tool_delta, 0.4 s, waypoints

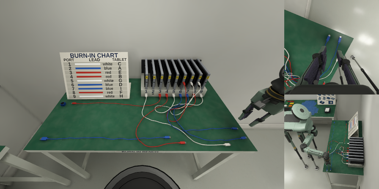R 480 427 288, 0 100 0, 36 0 -93, 29. Base. Head 0 43. Camera 1352, 0 69 73, 100 0 0

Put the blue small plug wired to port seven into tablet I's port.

R505534563500500524500 B500500500
